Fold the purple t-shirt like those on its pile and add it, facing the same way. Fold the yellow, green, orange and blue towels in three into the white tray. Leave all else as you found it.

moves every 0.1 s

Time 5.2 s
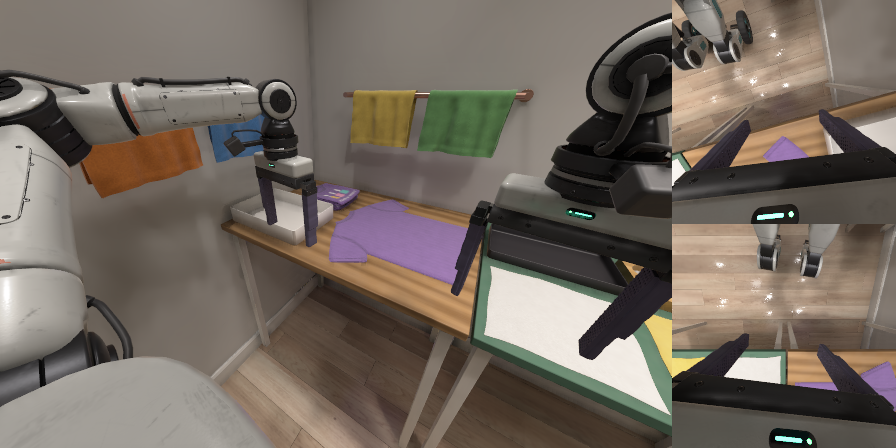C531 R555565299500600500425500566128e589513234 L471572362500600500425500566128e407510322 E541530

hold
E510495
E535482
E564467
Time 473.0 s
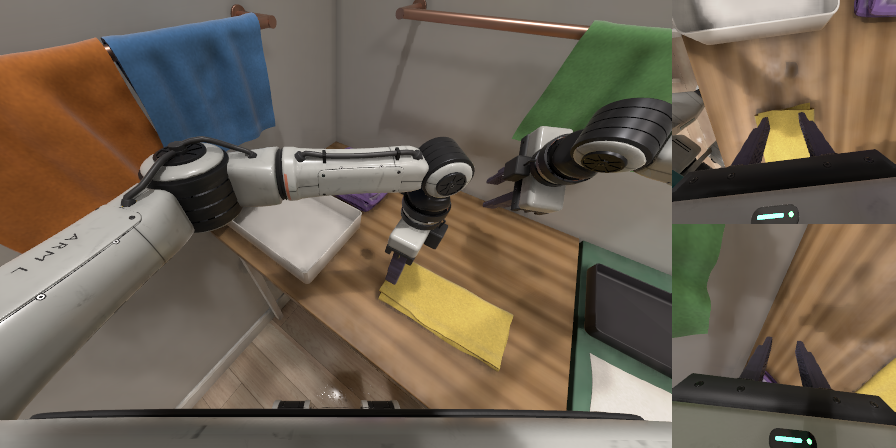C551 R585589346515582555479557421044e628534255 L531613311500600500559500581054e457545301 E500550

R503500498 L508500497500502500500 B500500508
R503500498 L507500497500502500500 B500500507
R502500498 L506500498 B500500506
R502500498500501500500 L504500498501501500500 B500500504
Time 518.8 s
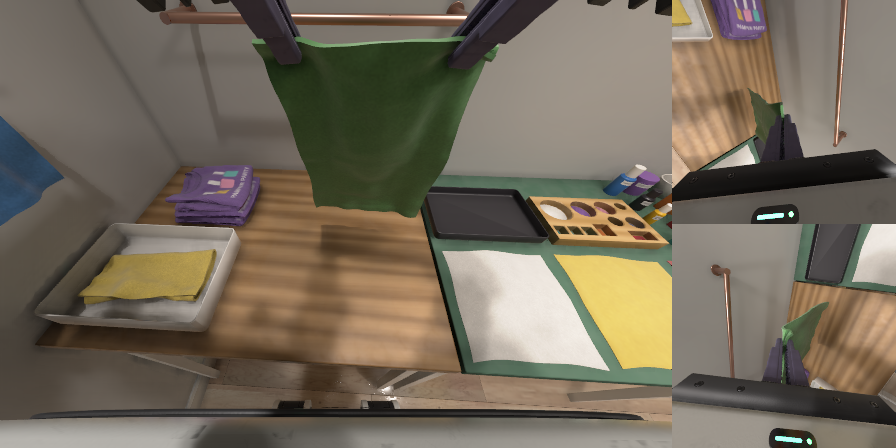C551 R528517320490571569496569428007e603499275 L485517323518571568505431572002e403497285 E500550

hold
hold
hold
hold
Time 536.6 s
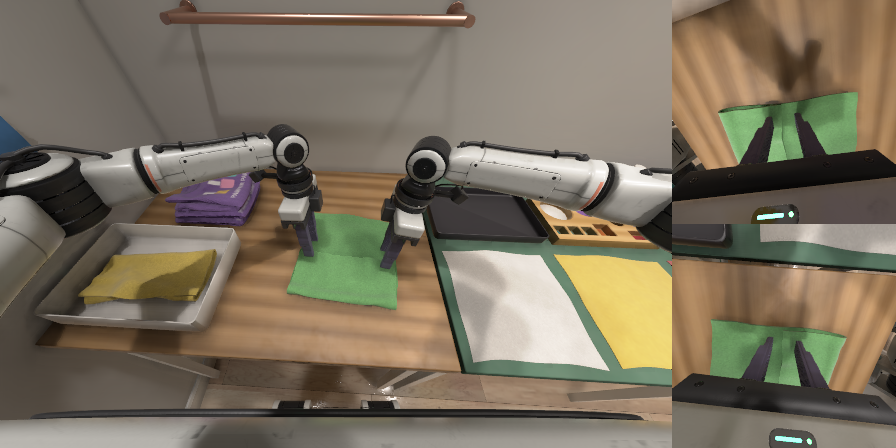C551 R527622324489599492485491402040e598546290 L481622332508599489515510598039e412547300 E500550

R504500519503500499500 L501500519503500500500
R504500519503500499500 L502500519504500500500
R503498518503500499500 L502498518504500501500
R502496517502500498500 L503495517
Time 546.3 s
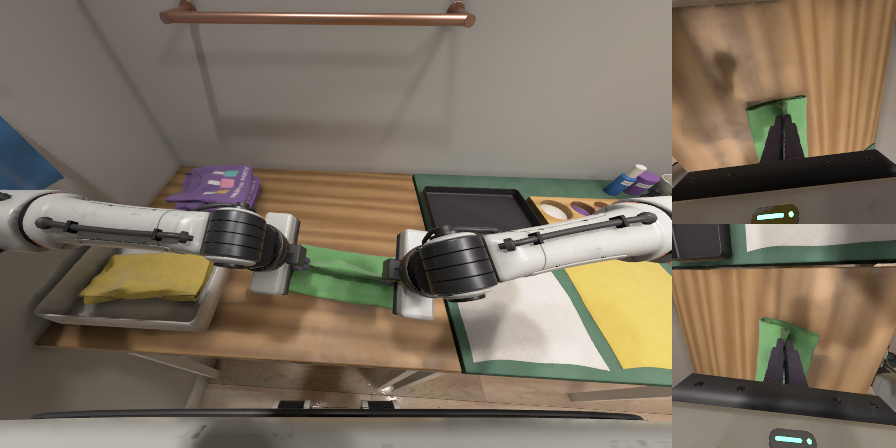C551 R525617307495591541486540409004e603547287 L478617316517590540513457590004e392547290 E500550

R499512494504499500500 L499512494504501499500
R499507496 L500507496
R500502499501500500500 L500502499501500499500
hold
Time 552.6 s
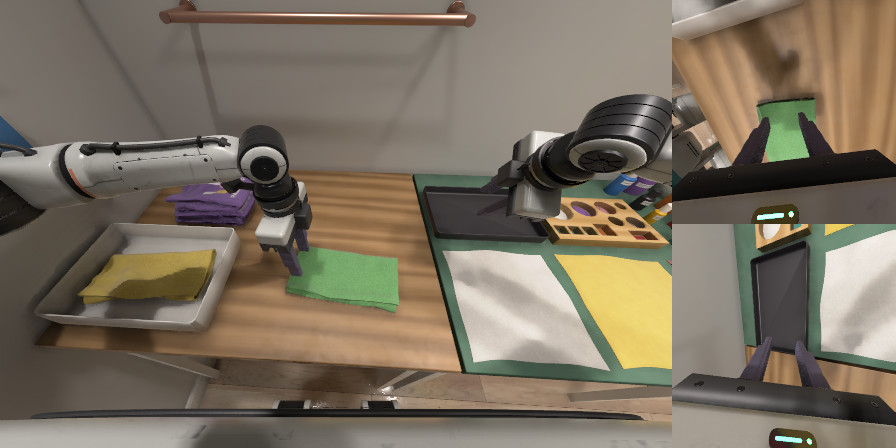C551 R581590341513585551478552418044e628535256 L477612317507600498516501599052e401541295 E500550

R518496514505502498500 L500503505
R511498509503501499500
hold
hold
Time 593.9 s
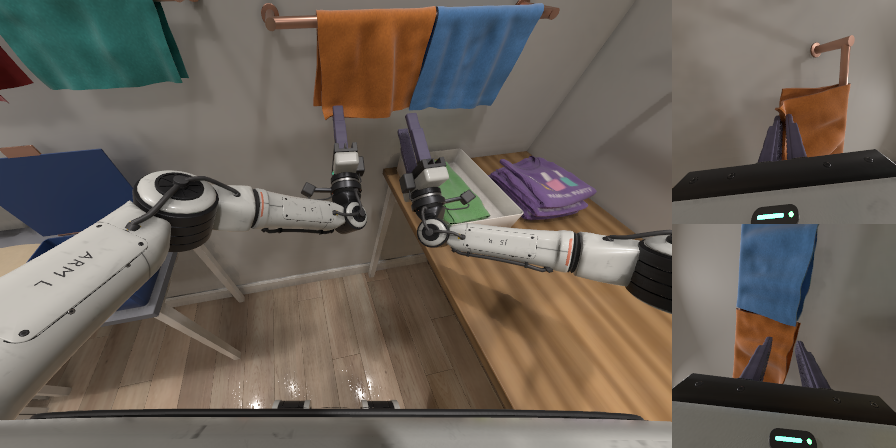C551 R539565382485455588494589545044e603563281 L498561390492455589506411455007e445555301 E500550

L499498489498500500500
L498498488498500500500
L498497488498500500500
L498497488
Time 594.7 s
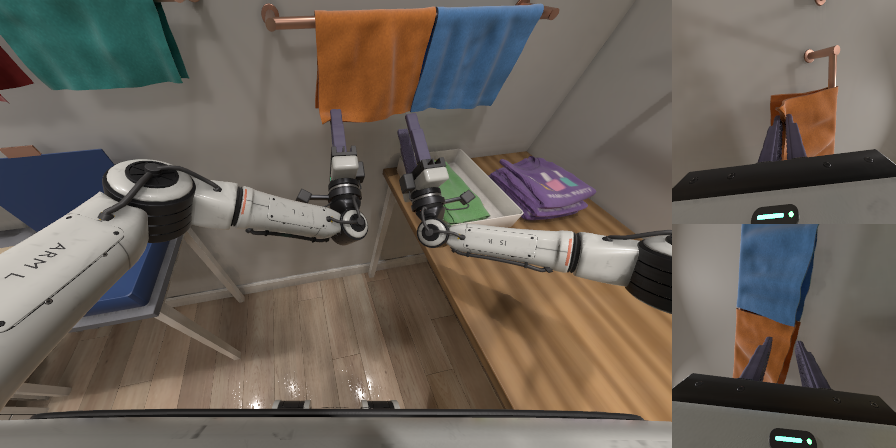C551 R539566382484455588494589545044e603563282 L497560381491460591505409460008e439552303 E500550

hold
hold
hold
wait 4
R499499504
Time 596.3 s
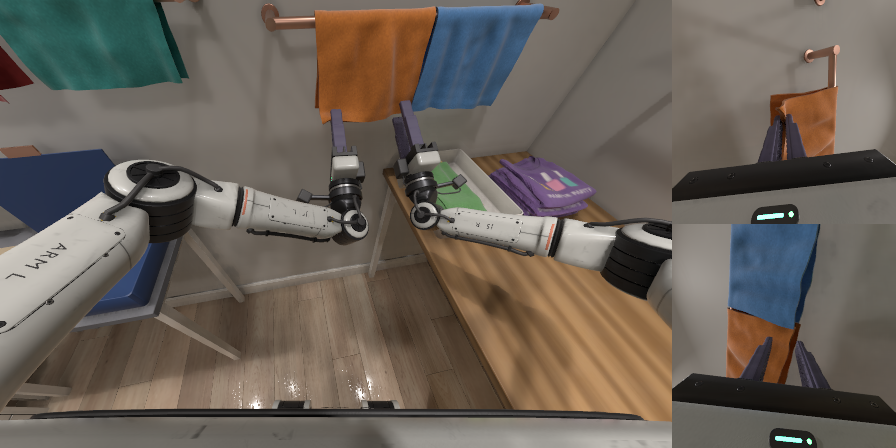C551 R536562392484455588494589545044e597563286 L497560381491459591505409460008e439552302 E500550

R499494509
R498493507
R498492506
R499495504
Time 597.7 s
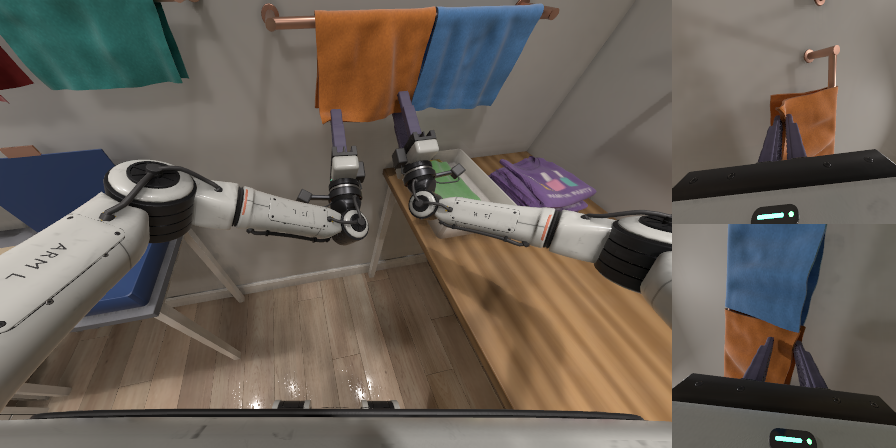C551 R536559396485455588494589545039e596561288 L497560381491459591505409460008e439552302 E500550

R500500500500500500490
R500500500500500500504
hold
R500500500500500500496
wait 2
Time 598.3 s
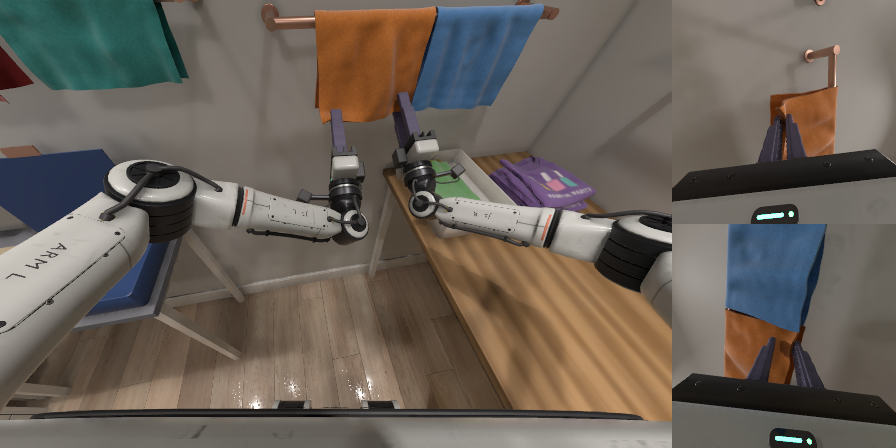C551 R536559396485455588494589545033e596561288 L497560381491459591505409460008e439552302 E500550

hold
hold
hold
R500500500500500500495
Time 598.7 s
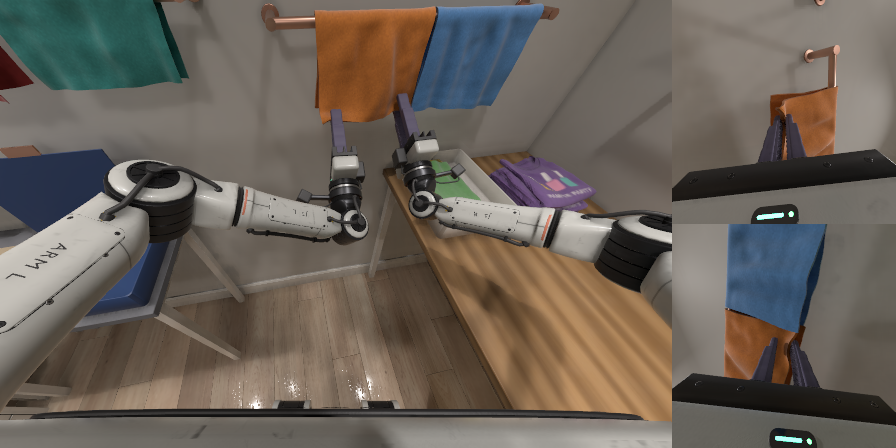C551 R536559396485455588494589545020e596561288 L497560381491459591505409460008e439552302 E500550

hold
R500500500500500500493
hold
hold
hold
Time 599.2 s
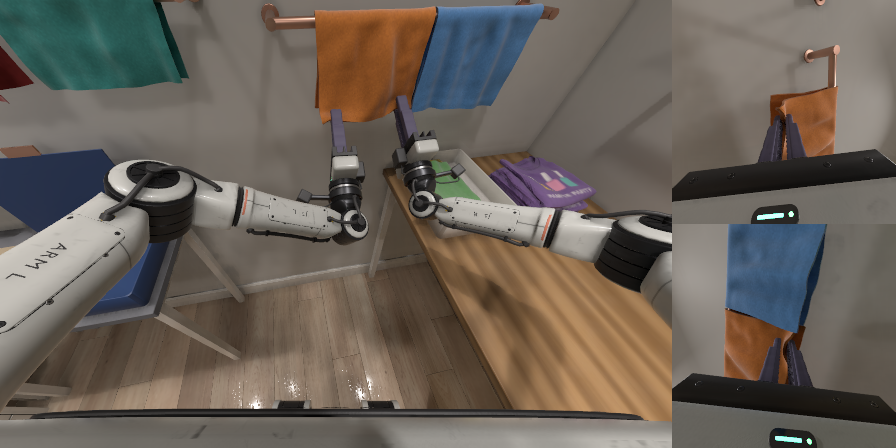C551 R536559396485455588494589545013e596561288 L497560381491459591505409460008e439552302 E500550

R500500500500500500496
hold
R500500500500500500497
hold
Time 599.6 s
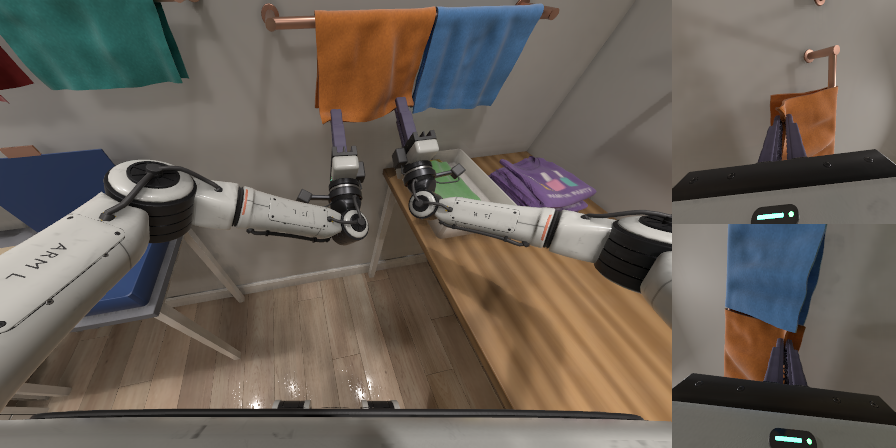C551 R536559396485455588494589545003e596561288 L497560381491459591505409460008e439552302 E500550

hold
hold
hold
R500500500500500500490
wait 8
R498499494498500500500e504495500 L497497499499500500500
R496497488496500500500 L494495498
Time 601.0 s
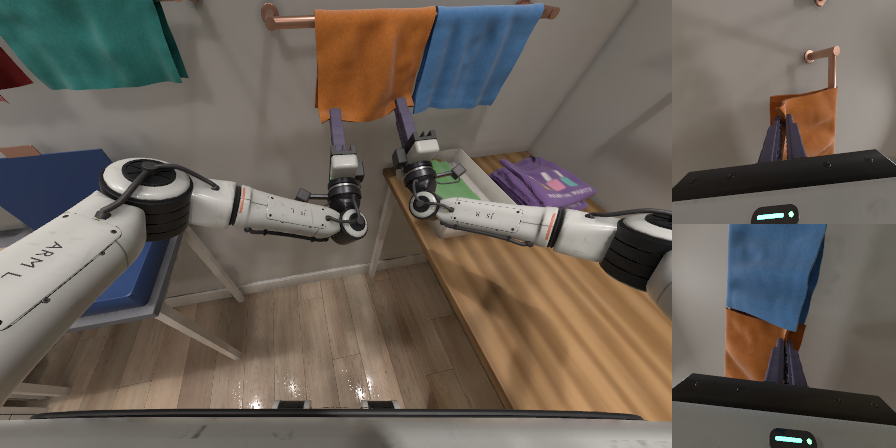C551 R535558394485457589494590543003e597560287 L496559381491460591505408460008e438551303 E500550

R495494486496500499500 L493492497498500500500
R496493487496500499500 L493492497498500500500
R497492488495500500500 L494491497497501499500e491486502
R499490489494500499500 L495490497495501499500e490484502
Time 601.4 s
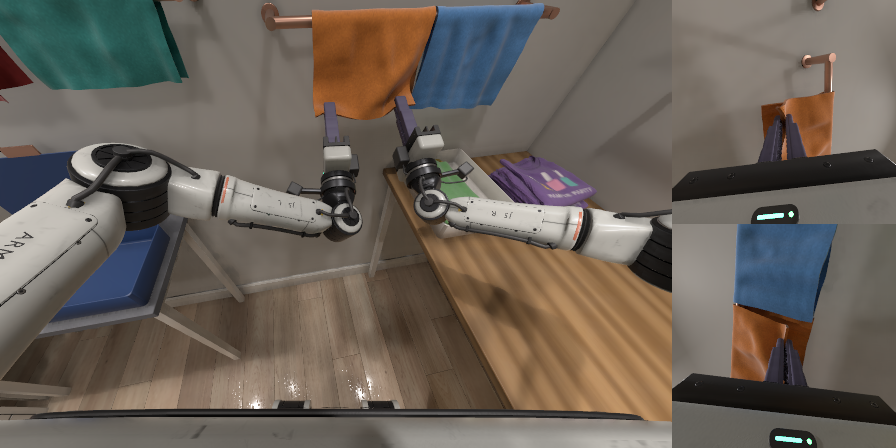C551 R533555389484464592495593536003e602557285 L493555380492464593504407464008e433547303 E500550

R500487490494501499500 L497488494494502500500e487485501
R500485490493501499500 L498486492493502500500e484486500
R500484490492501499500 L498484491493502499500e483486499
R501484490492501499500 L499484490492503499500e486484499
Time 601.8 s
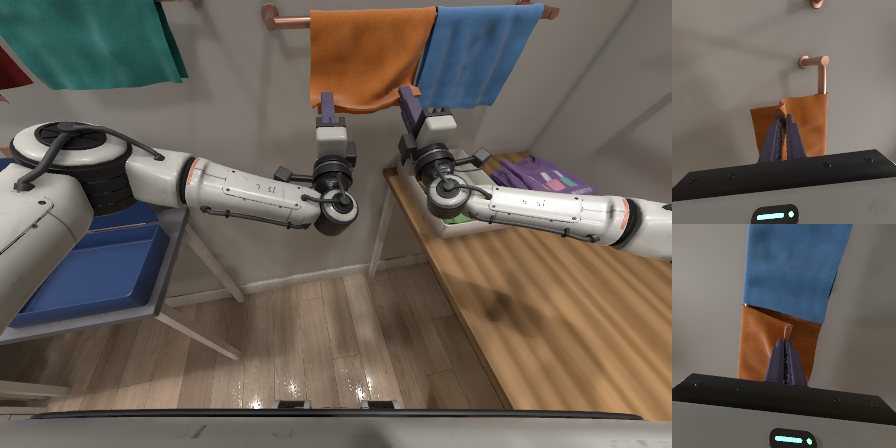C551 R534548384485475596497597525003e607552283 L492549376495475597503403475008e426540303 E500550

R501484489492500499500 L500484490492502499500
R502486487492500499500 L501485489492502500500
R502486486491501499500 L502485488492502500500
R502486485491501499500 L501485487492502499500
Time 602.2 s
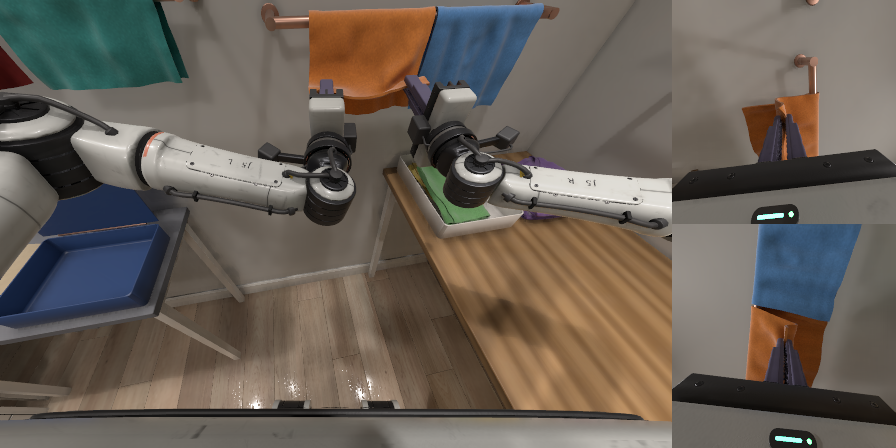C551 R534542378486488598499599512003e611544280 L493542371498488599501401488008e421533303 E500550

R503485485491501499500 L501486485491502499500
R502486484491500500500 L502486485491502499500
R503487484490500500500 L502486485491503499500
R503487483490501499500 L502487484491503499500e494483496
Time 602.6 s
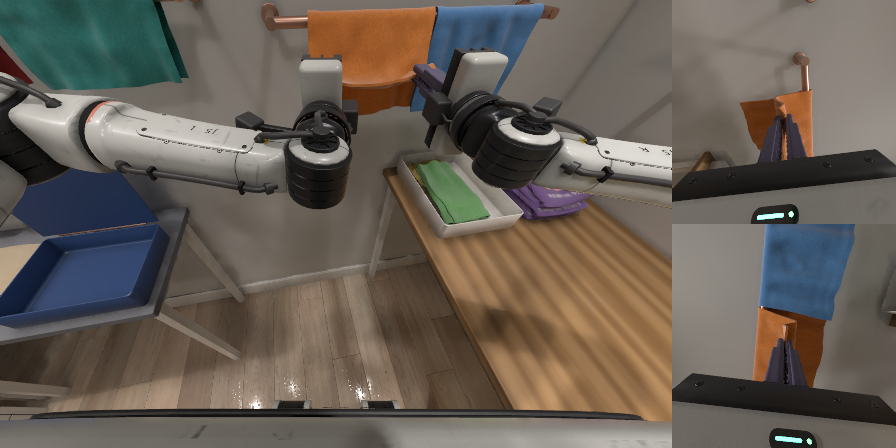C551 R536535371486502599500600498003e615536277 L493535364502502600500400502008e417528301 E500550

R502487483490501499500e504478494 L502487484491502499500e496484497
R502488483490501499500e504477494 L502488484490502500500
R503489483490501500500 L502489485490503500500
R502490483490501500500 L501490485491503499500
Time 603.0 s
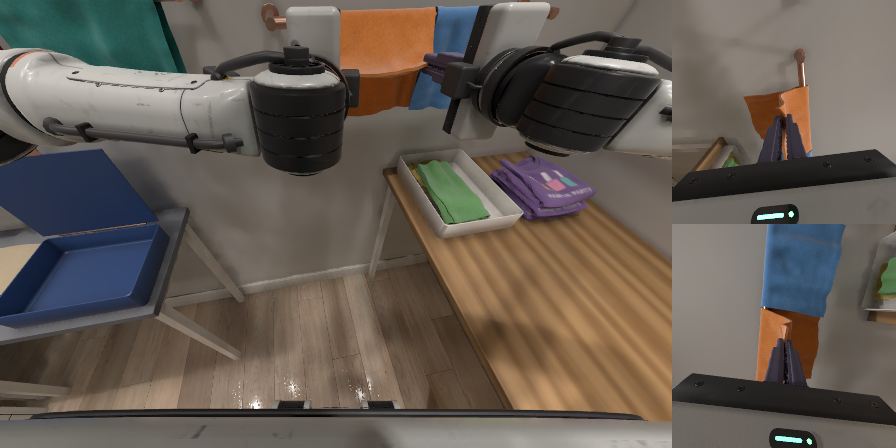C551 R537530363487516598500599484003e616527274 L494530357506517598499401517008e416521300 E500550

R502491483490501500500 L501491485491503499500
R502491483490501501500 L502491485490503500500
R502492483490501501500 L502491484490503500500
R502492482490501500500 L502491484491503500500
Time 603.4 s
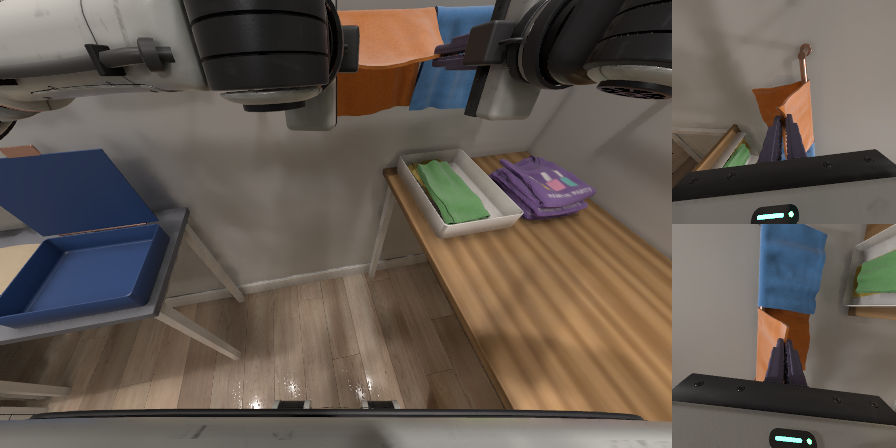C551 R537526355488531595499595469003e616521272 L495526349511531594500405531008e414517299 E500550

R501492482490501500500 L501491485491503500500
R501492482490501500500 L501492485490503499500
R501492483490501500500 L501492485490503499500
R502492483491501500500 L501492485491503500500
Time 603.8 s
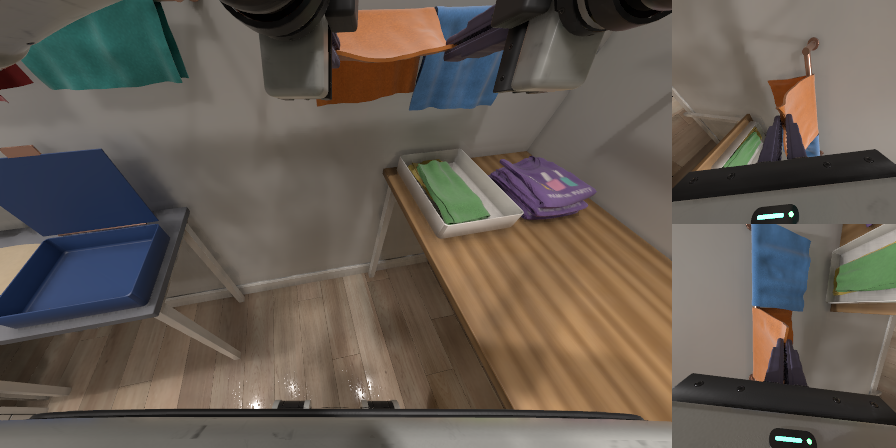C551 R538522347490544589499590455003e615515271 L495522343516544588501411545008e414514297 E500550

R501492482491501500500 L501492485492503500500e500489496
R501492482491501501500 L502492485492502500500e499484494
R501492482492501501500 L501492485492502500500e498481492
R501493482493502501500 L501492485493502500500e498485493
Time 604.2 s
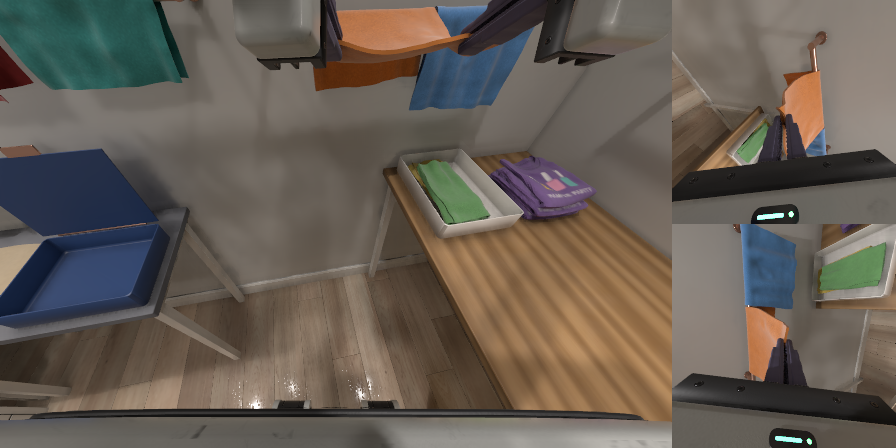C551 R538519338490555583497583445003e614510270 L496519336519555581503417555008e413507295 E500550

R501492483493502501500e496487497 L500492486493502500500e500490495
R500492484493502501500e496487497 L500493487493502500500e499488494
R500493484493502500500 L501493486494503501500e497484491
R500494484493501500500 L500493486494502501500e498487493
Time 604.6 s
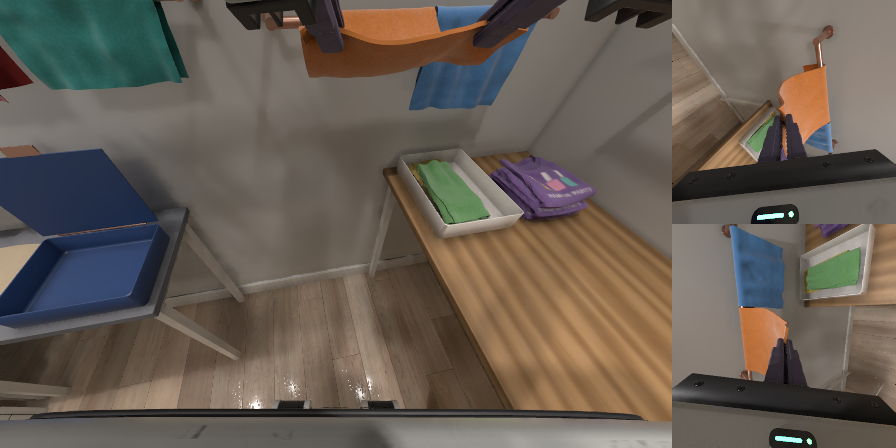C551 R538515331492563577494577437003e612504269 L496516329521563575506423563008e413501292 E500550

R500493484494501501500 L499493487494502500500e500491495
R500494484494502501500 L500494487494502500500e499490494
R500494485494502501500 L500494487494502500500e499488492
R500494486494501501500 L500494488494502500500e499490493
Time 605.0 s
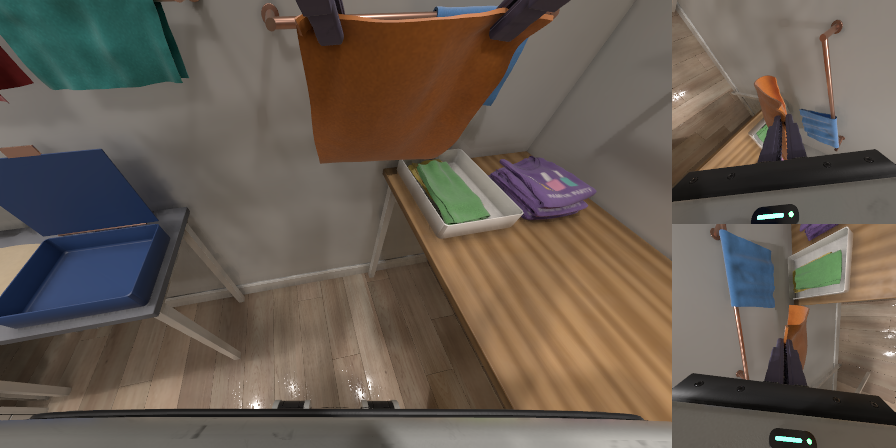C551 R538513324492569572492571430003e610500269 L496513324523570568508429570008e412497289 E500550

R500494486494501500500 L500494489495502500500e500493495
R500495487495501500500 L500494489495501500500
R500497492497501500500
L500499498
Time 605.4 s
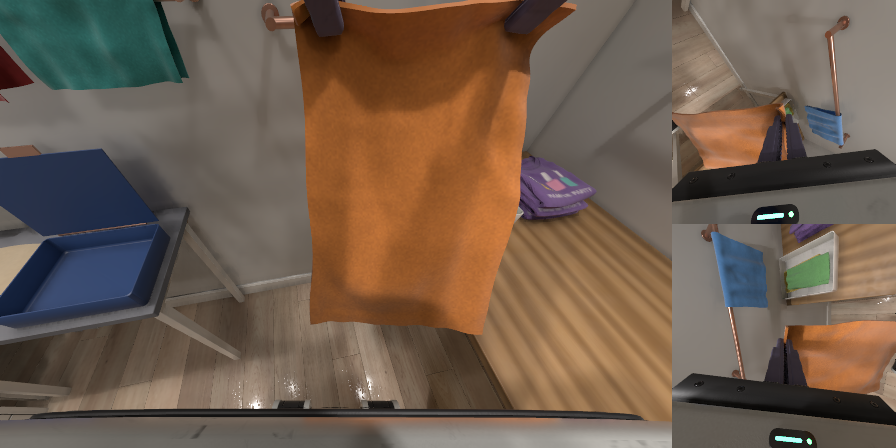C550 R538511320493573568491567426003e608498268 L496511320524573564509433574008e413494288 E500550

hold
hold
hold
hold
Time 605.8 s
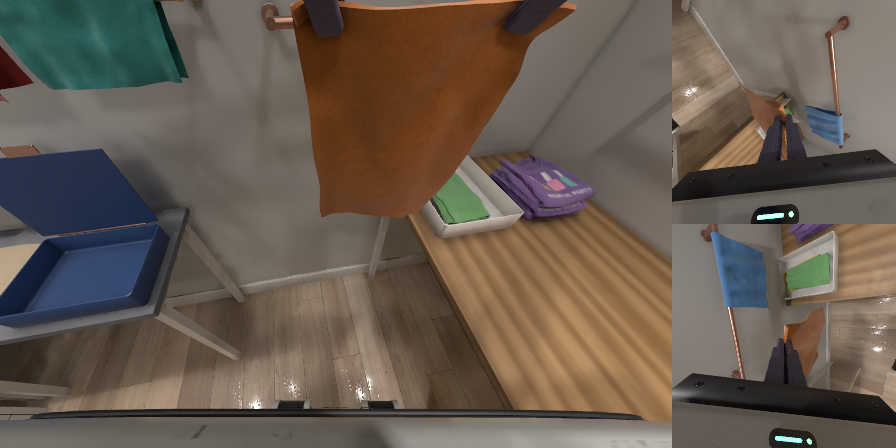C551 R538511320493573568491567426003e608498268 L496511320524573564509433574008e412494287 E500550

hold
hold
hold
hold
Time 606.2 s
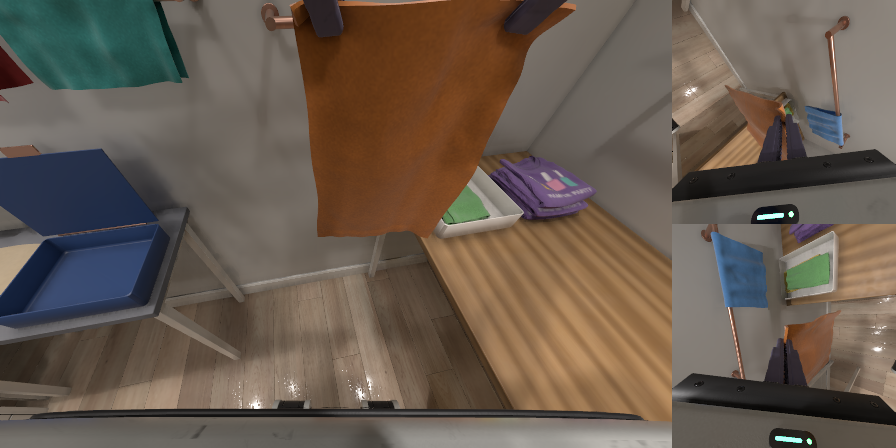C551 R538511320493573568491567426003e608498268 L496511320524573564509433574008e412494287 E500550

hold
hold
hold
hold
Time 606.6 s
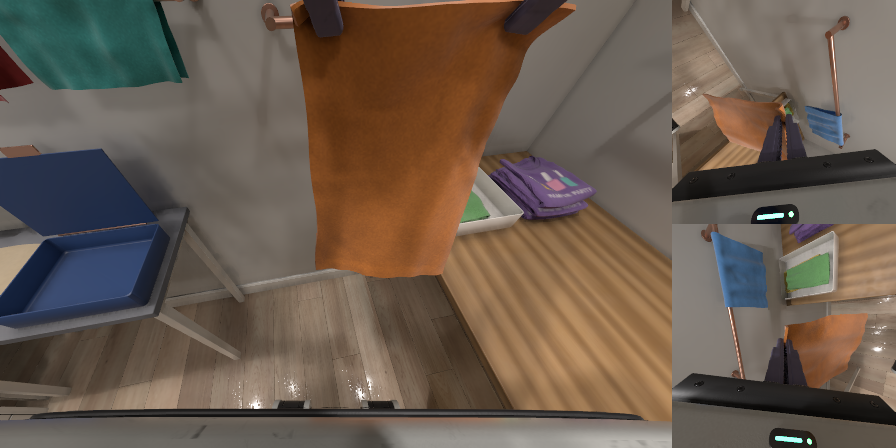C551 R538511320493573568491567426003e608498268 L496511320524573564509433574008e412494287 E500550

hold
hold
B501500499
B504500493
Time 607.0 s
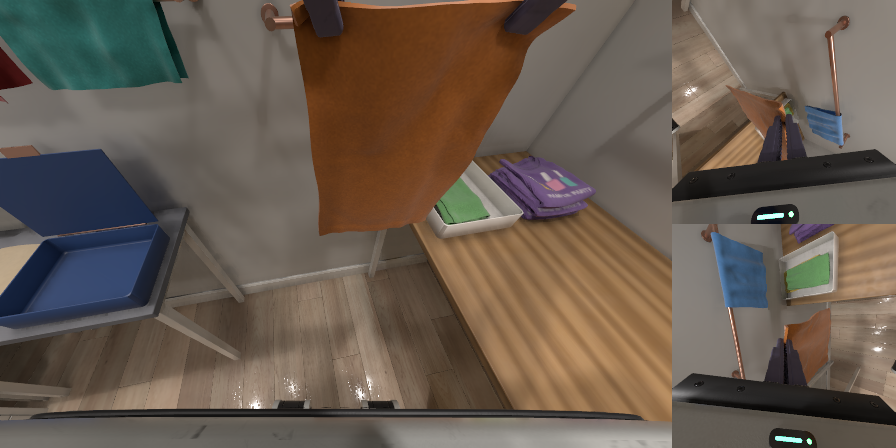C550 R538511320493573568491567426003e608498268 L496511320524573564509433574008e412494287 E500550

B508500483
B513500471
L502501501500501501500 B519499460
R501500500 B524499450
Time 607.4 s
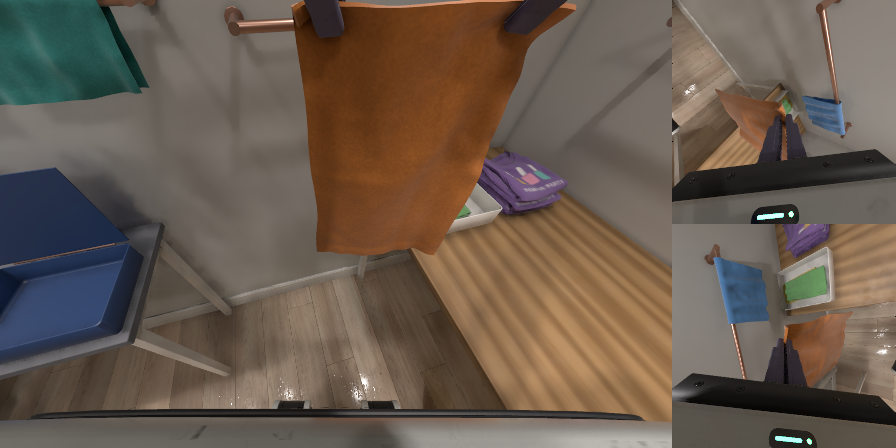C550 R538511320493573568491567426003e607498269 L496511320524573564510433573008e411494285 E500550

B528498442
B531498435
R501500500 B533498430
L501500500 B534498427
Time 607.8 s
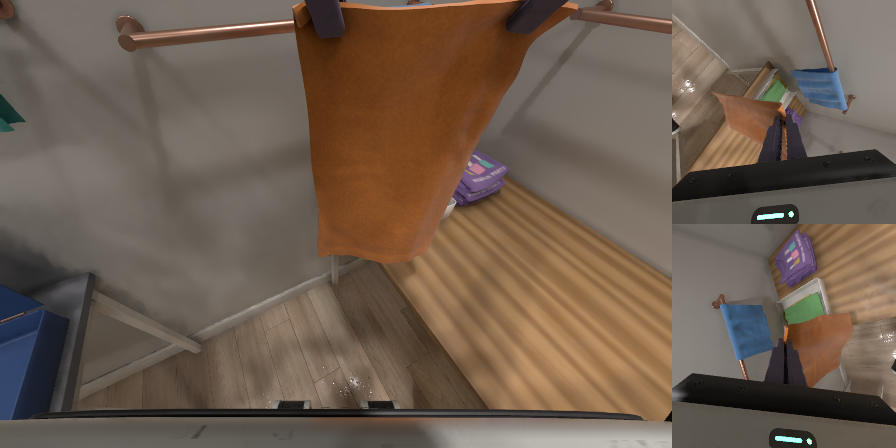C551 R539511320493574567491567426003e607498269 L496511320524573564510433574008e411494283 E500550

R501500500 B535497425
R501500500500501501500 B535497424
B535498426
B533498430
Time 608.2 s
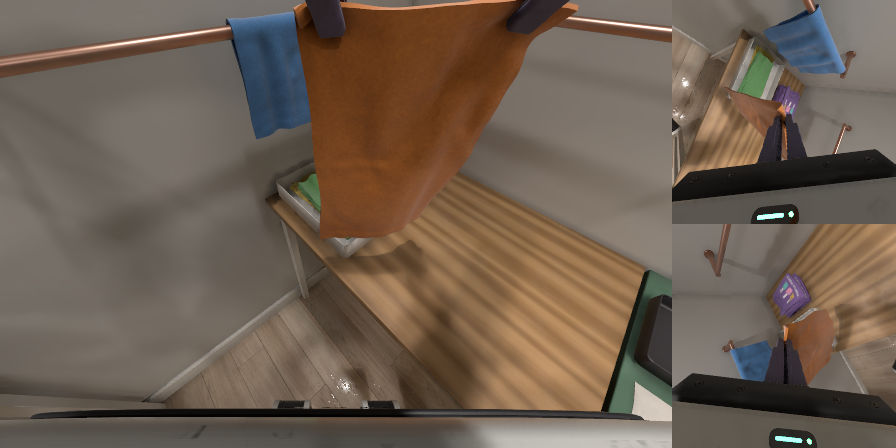C551 R539511320493573568490567426003e607498269 L496511320524573563510433574008e411494283 E500550

B530498436
B527498442
L500499499 B523499450
B519500460
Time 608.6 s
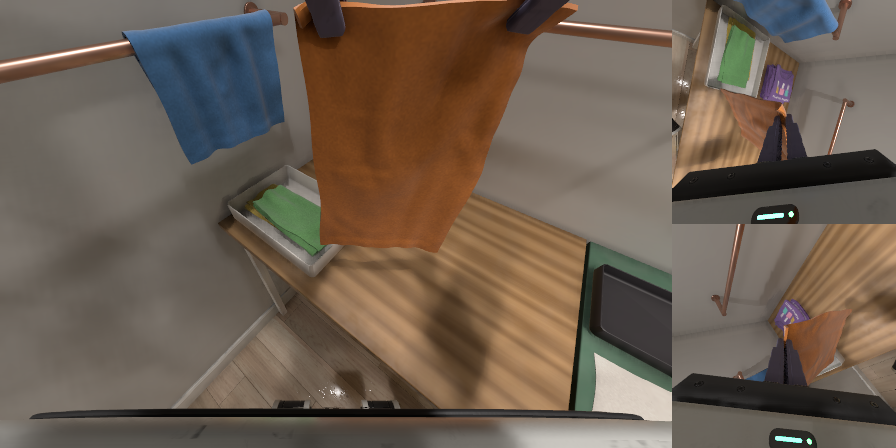C551 R539511320493574567490567426003e608498268 L496511320524574563510433574008e412494285 E500550

B514500471
R498500500 B509500482
L499500499 B503500492
B500500492
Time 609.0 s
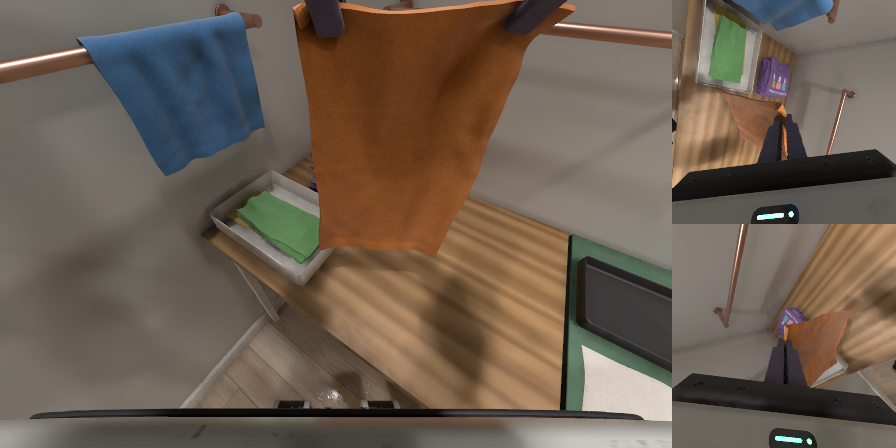C551 R538511320493574567490567426003e608498268 L496511320524573563510433574008e413494287 E500550

R499499499 B499500481
R501499499500500500500 B500500467
R502500500 L502500501 B500500454
B501500444
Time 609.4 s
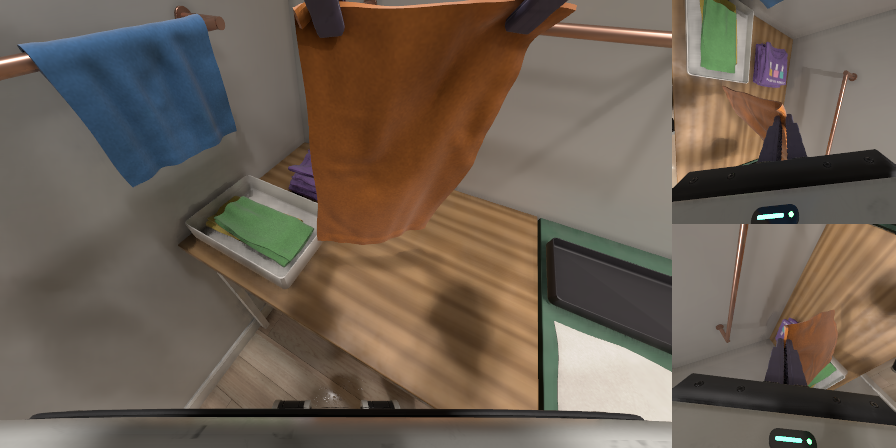C551 R539511320493574567490567426003e607498271 L496511320524573563510433574008e411494285 E500550

B501500436
R501500500 B500500431
B500500428
B500500428
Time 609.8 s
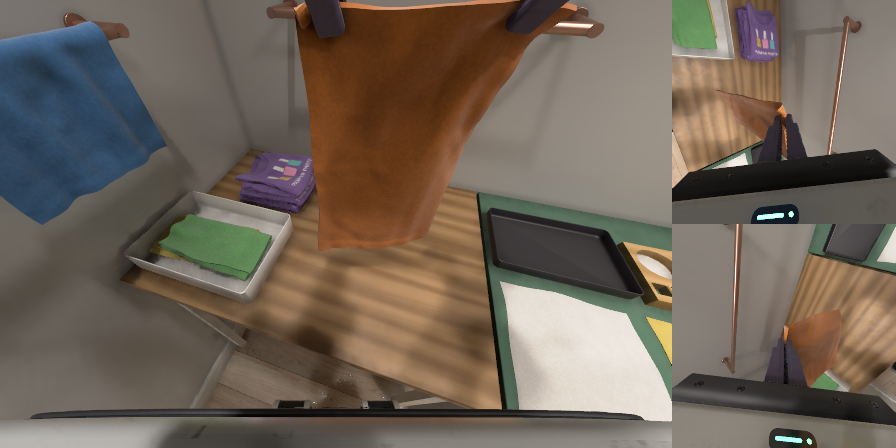C551 R539511320493573567490567426003e607498271 L496511320524573564510433574008e411494285 E500550

B500500432
L500500500 B500500438
B500500446
B500500456
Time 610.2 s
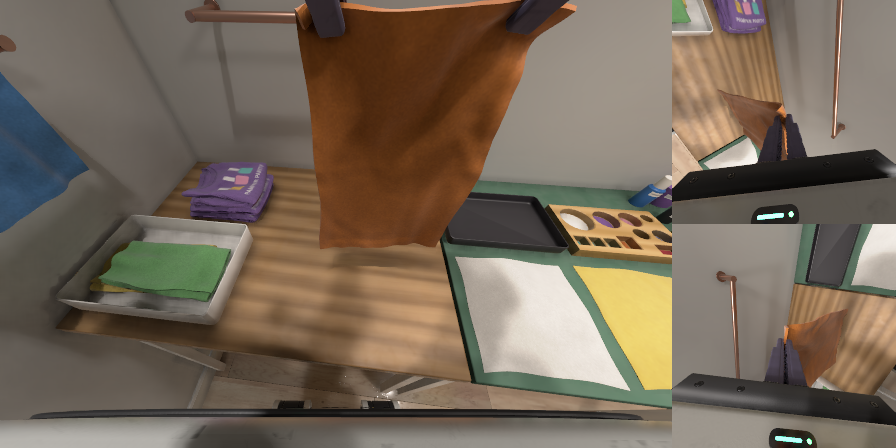C551 R539511320493573567490567426003e608498270 L496511320524573563510433574008e412494286 E500550

R499500500 B500500469
L499500500 B500500482
hold
R499500500 L498500500
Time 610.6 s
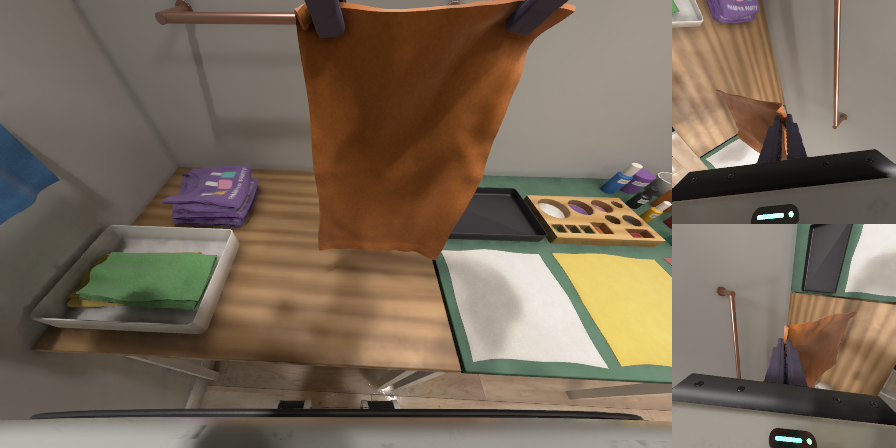C551 R539511320493574567490567426003e609498268 L496511320524573564510433574008e413494288 E500550

R499500500500500500500
hold
hold
hold
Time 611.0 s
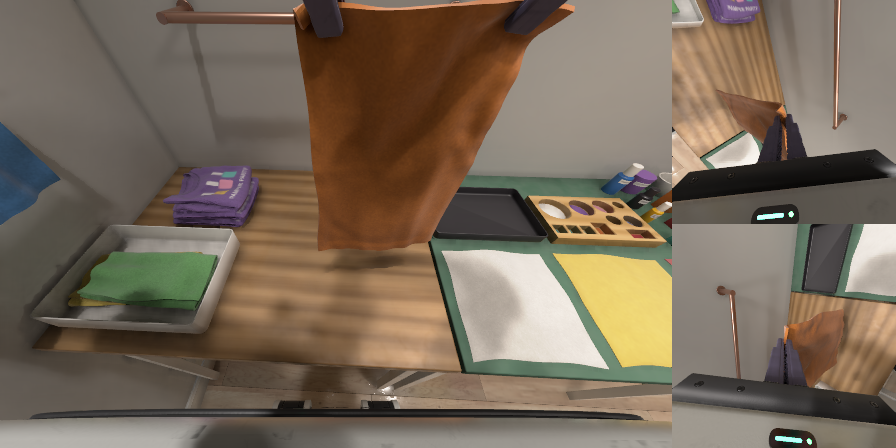C551 R538511320493574567490567426003e608498268 L496511320524573564510433573008e412494287 E500550

hold
hold
hold
hold
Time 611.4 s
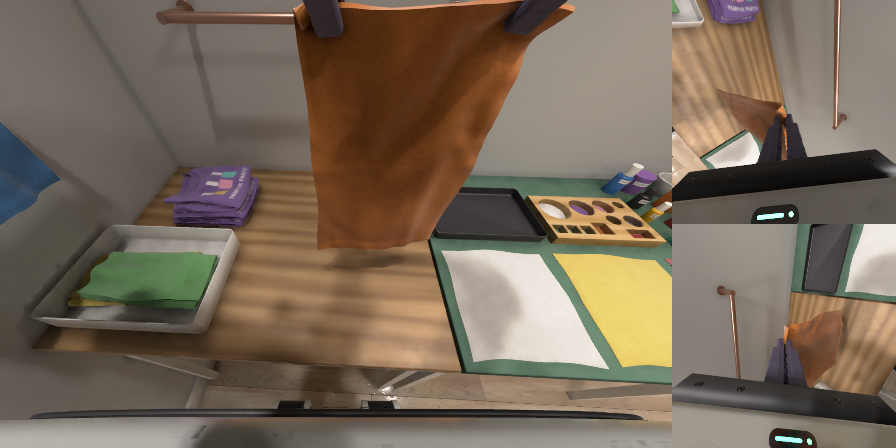C551 R538511320493574567490567426003e608498268 L496511320524573564510433574008e413494287 E500550

hold
hold
hold
hold
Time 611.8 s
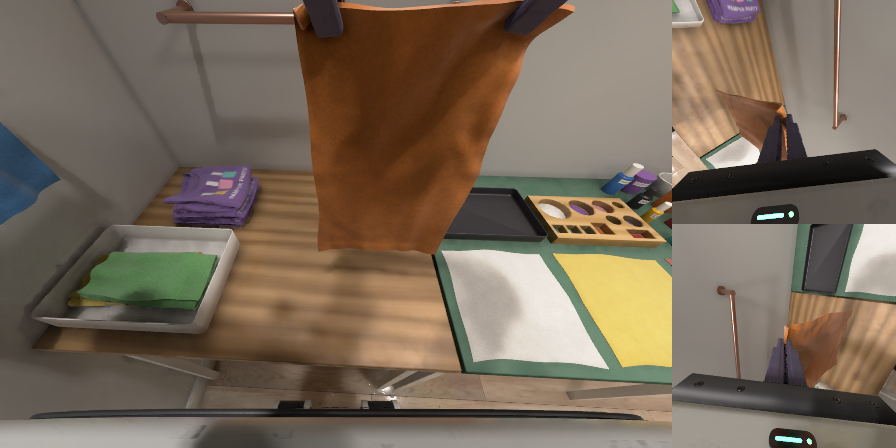C551 R538511320493574567490567426003e608498268 L496511320524573564510433574008e413494287 E500550

hold
hold
hold
hold
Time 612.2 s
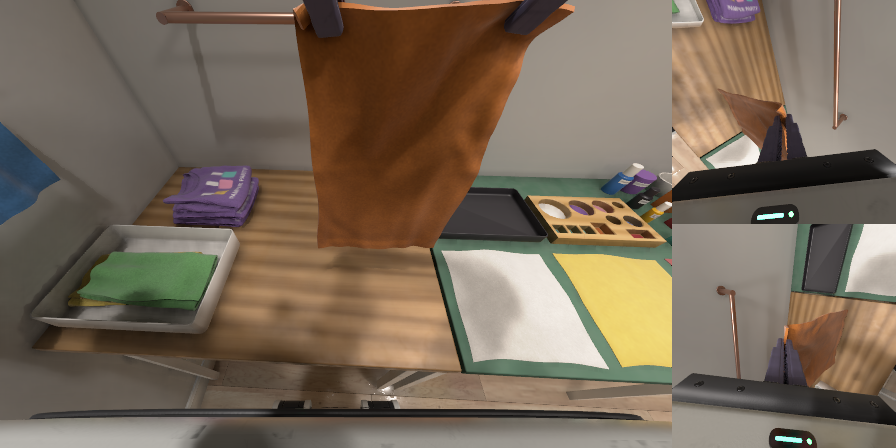C551 R538511320493574567490567426003e608498268 L496511320524573564510433574008e413494287 E500550

hold
hold
hold
hold
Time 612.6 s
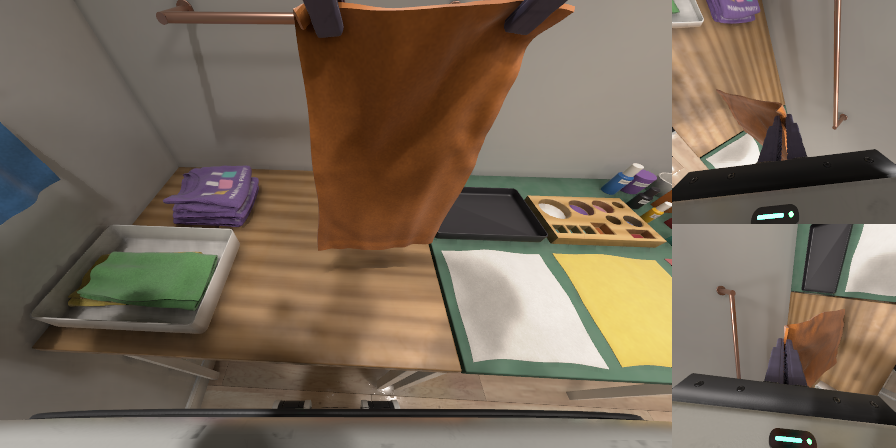C551 R538511320493574567490567426003e608498268 L496511320524573564510433574008e413494287 E500550

hold
hold
hold
hold
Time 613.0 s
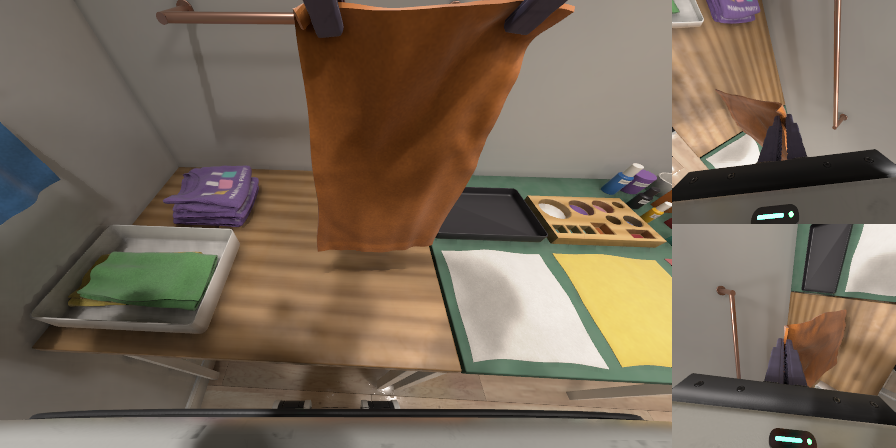C551 R538511320493574567490567426003e608498268 L496511320524573564510433574008e413494287 E500550

hold
hold
hold
hold
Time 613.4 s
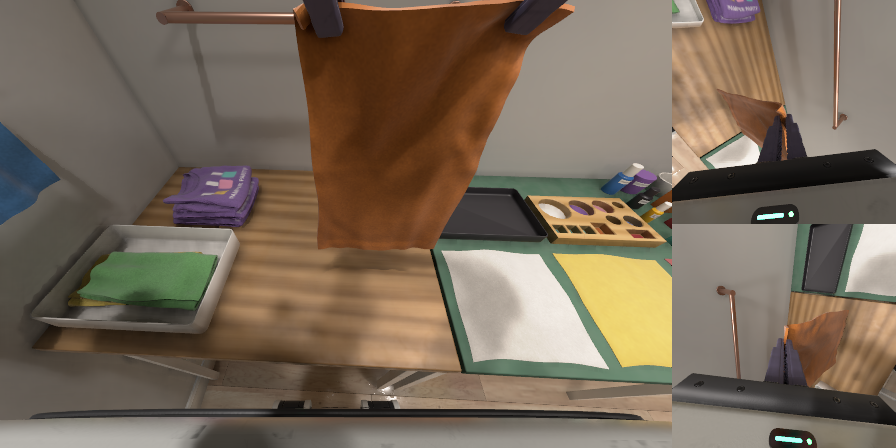C551 R538511320493574567490567426003e608498268 L496511320524573564510433574008e413494287 E500550

hold
hold
hold
hold
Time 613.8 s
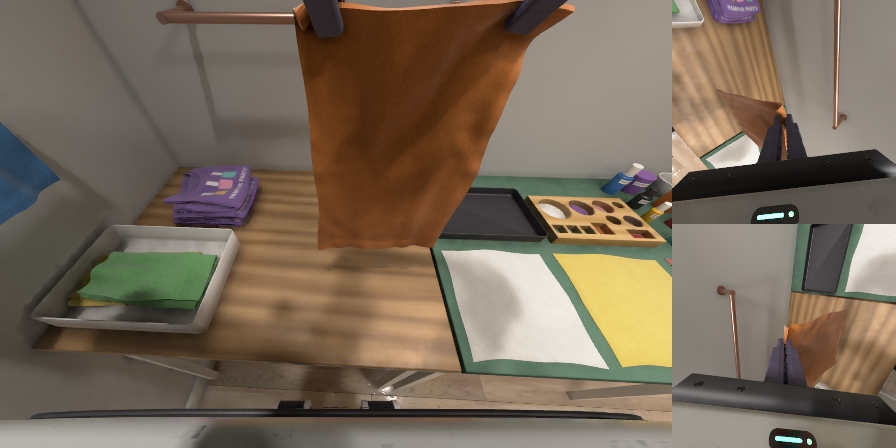C551 R538511320493574567490567426003e608498268 L496511320524573564510433574008e413494287 E500550

hold
hold
hold
hold
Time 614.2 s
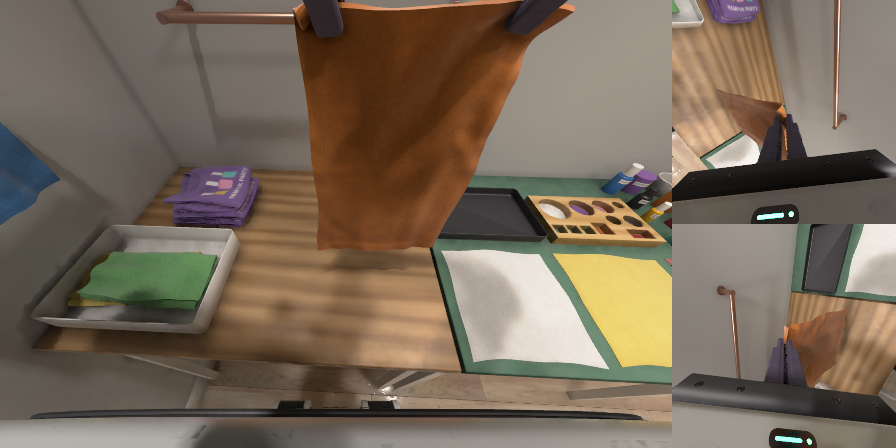C551 R538511320493574567490567426003e608498268 L496511320524573564510433574008e413494287 E500550

hold
hold
hold
hold
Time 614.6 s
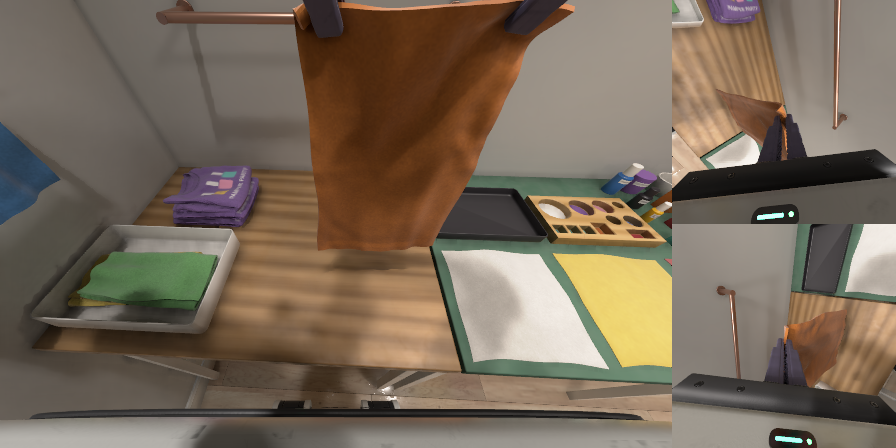C551 R538511320493574567490567426003e608498268 L496511320524573564510433574008e413494287 E500550

hold
hold
hold
hold
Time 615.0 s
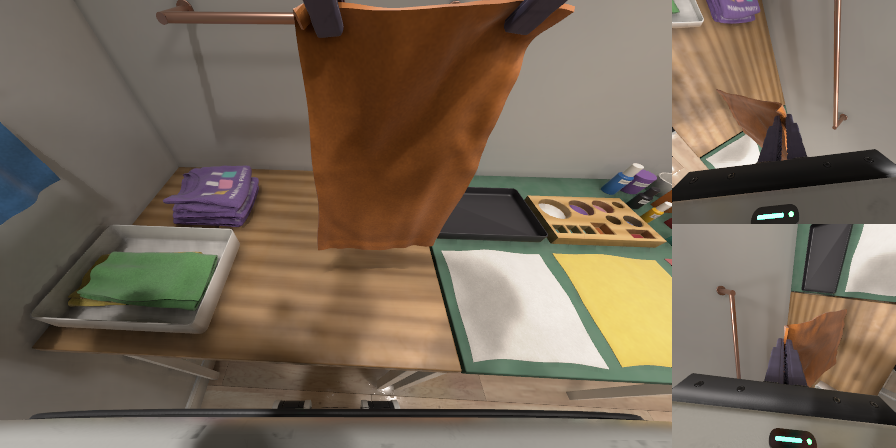C551 R538511320493574567490567426003e608498268 L496511320524573564510433574008e413494287 E500550

hold
hold
hold
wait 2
R498501503 L498501504
